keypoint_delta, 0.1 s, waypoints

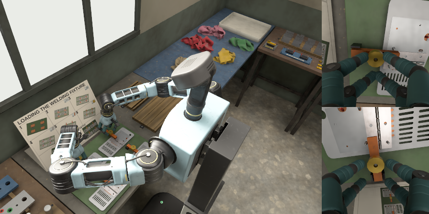R -179 1105 900, 0 100 0, -67 0 -74, 32, tips 18 -24 131, 19 24 131, -19 24 131, -19 -24 131. L -305 1106 691, 1 100 0, 86 -1 -51, 20, tips 20 18 130, 19 -18 130, -19 -4 131, -19 6 131. Base. Camera 1139, 7 70 71, 99 -10 0

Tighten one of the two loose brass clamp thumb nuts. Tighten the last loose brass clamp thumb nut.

R498499496490500512508500489t500499500i500500500m500499500r500501500 L498500497489500507512500494t499498499i500504499m500504498r500496498 B500500500
